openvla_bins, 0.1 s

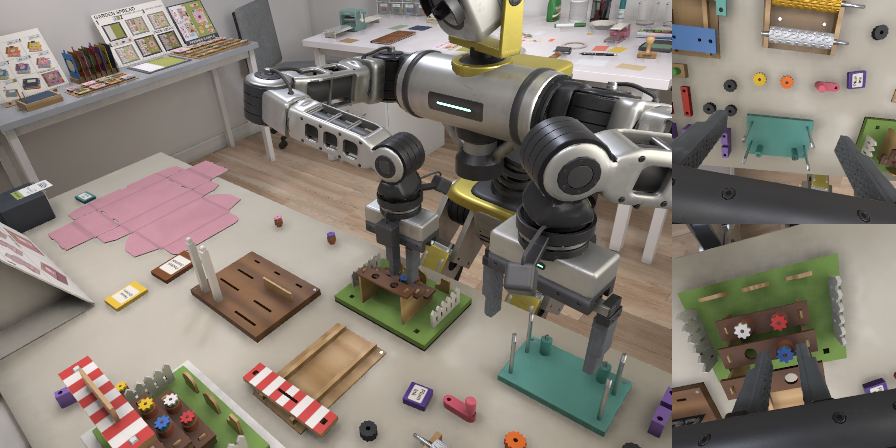R 113 78 837, 11 84 54, 72 31 -63, 25. L 224 117 551, 12 84 54, -63 -36 69, 110. Base. Camera 617, -12 -84 -54

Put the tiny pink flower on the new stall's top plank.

120 115 130 128 128 128 59 128 128 128 128 128 128 255 128 128 128
